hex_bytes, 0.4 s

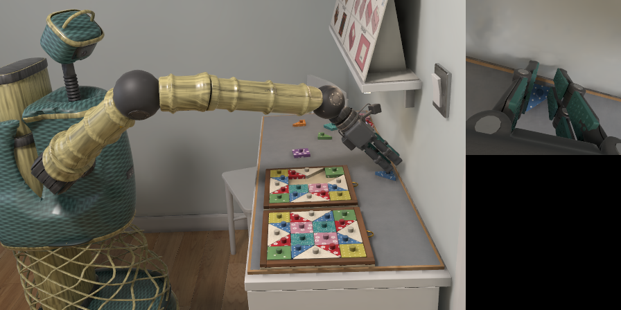R 365 573 1306, 68 73 -6, -9 0 -100, 26. Base. Camera 629, -3 37 93, 100 9 0

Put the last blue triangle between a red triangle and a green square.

7D880385A800800800C59800800800
